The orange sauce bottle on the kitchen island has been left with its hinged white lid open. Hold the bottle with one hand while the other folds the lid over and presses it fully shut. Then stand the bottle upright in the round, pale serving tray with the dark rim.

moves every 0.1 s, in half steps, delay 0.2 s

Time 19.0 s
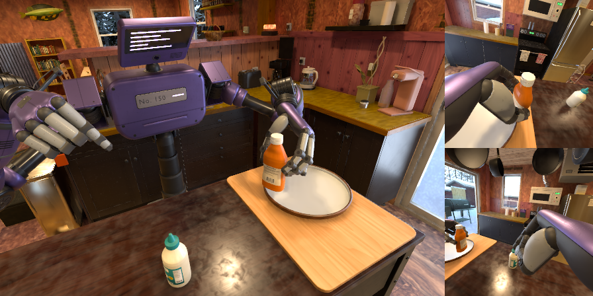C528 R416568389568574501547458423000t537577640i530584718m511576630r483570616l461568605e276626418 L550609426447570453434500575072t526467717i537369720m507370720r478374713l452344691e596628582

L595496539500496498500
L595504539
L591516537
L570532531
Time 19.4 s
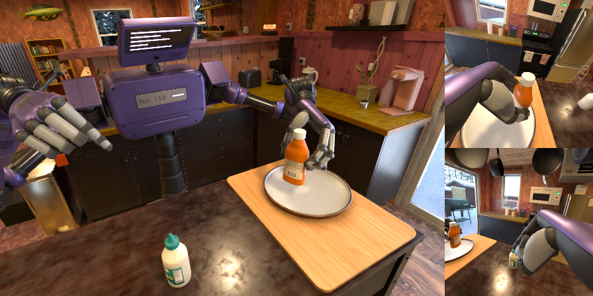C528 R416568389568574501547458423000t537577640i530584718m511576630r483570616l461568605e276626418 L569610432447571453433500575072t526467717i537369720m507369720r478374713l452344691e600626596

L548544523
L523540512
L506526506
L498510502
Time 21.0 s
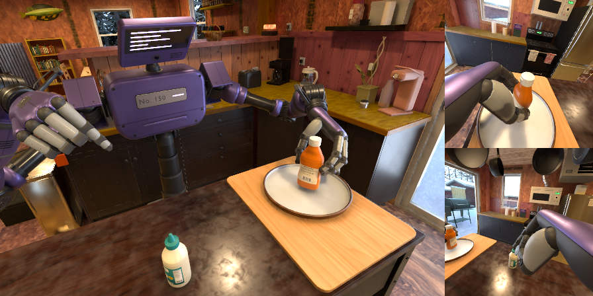C528 R416568389567574501547458423000t537577640i530584718m511576630r483570616l461568605e276626418 L580620437448571452433500574072t526467717i536369719m507370720r478374713l452344691e599628607

L500502504e499504482
L500506504
L500506504
L498504504
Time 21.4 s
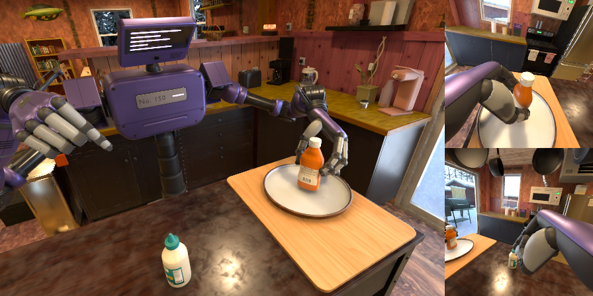C528 R416568389567574501547458423000t537577640i530584718m511576630r483570616l461568605e276626418 L581622437448571453433500574072t526467717i536369719m507370720r478374713l452344691e599628608

L498504504
L498506504
L500508504
L500506504
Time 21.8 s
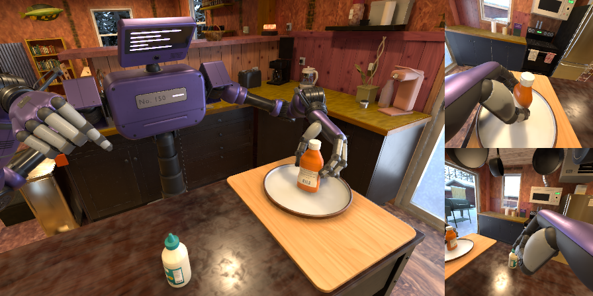C528 R416568389567574501547458423000t537577640i530584718m511576630r483570616l461568605e276626417 L580625437448571452433500574072t526467717i536369719m507370720r478374713l452344691e599629609

L500508504
R498500502 L498494502
hold
hold
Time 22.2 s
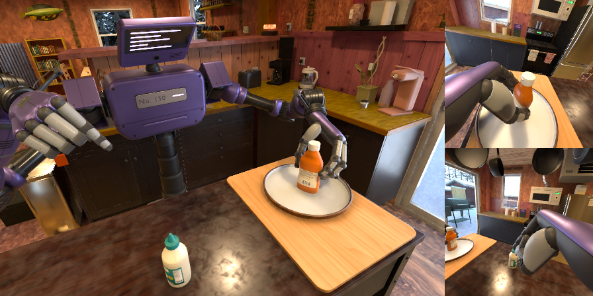C528 R416568389567574501547458423000t537577640i530584718m511576630r483570616l461568605e276626418 L580625437448571452433501574072t527467717i536369719m507370720r478374713l452344691e599629609

hold
L500496504
R498496504
L500498504t500490499i500505500m501505499
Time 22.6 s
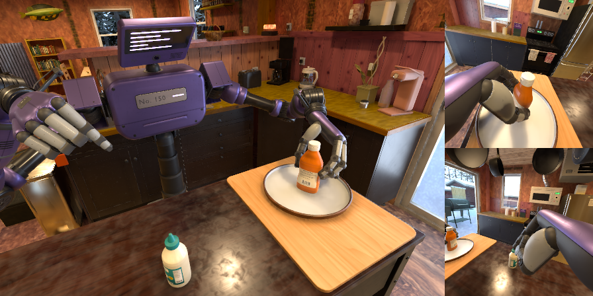C528 R416568389567574501547458423000t537577640i530584718m511576630r483570616l461568605e276626418 L580625437448571452433500574072t527467717i536369719m507370720r478374713l452344691e599629609

L500500502t499500500i500500501m500501500
Lt500501500i500498500m500498500r500498500l500499499
L500498504500502502500t500502500i500497500m500497500r500497500l500497499
Lt500503500i500496499m500496500r500495500l500495498
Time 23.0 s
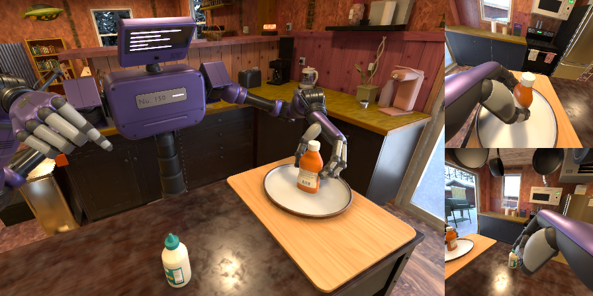C528 R416568389567574501547458423000t537577640i530584718m511576630r483570616l461568605e276626418 L580625437448571452433500574075t527470718i536367720m507369720r478373713l452346692e599629609

L500496504500500500500t500507500i500492500m500490500r500488500l499489496
L500496504t500516500i500485500m500484500r500480500l500488495
L500494504t500517500i500484500m500483499r500479500l499484493
Lt500512500r500485500l499489495
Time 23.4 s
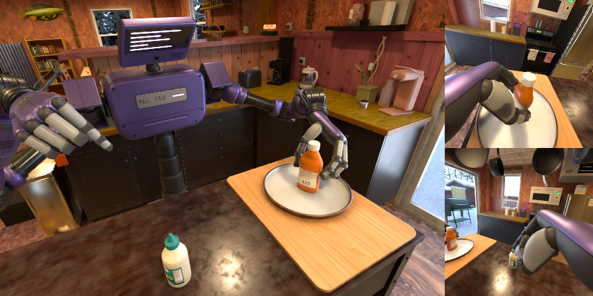C528 R416568389567574501547458423000t537577640i530584718m511576630r483570616l461568605e276626418 L581624437448571453433500574099t527480718i536355720m507355720r478357713l453338689e599629609

L500496504l499497499
L503494508i501499500m500499500r500498500l499498499
L507488510l499499500
L515476517l499501500
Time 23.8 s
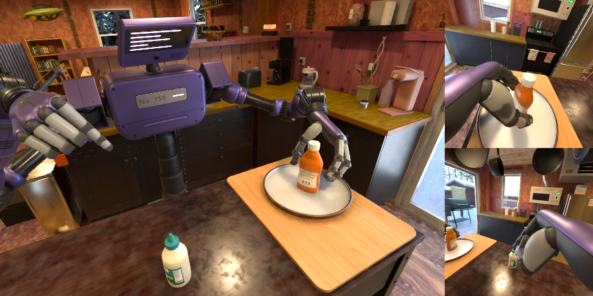C528 R416568389567574501547458423000t537577640i530584718m511576630r483570616l461568605e276626418 L581624437447571453433500574115t527489718i536348719m507348719r478347713l452334687e599628609

L524464524l499502501
L535450536l500504502
L543438545l500505502
L552428548l500506502
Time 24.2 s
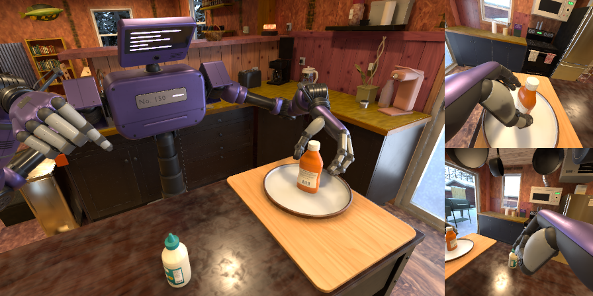C528 R416568389567574501547458423000t537577640i530584718m511576630r483570616l461568605e276626418 L587616443447571453433500574115t527489718i537348719m507348719r478347713l452337688e601625612

L554426550l500506502
L548434547
R498498502 L539444539
L528458528
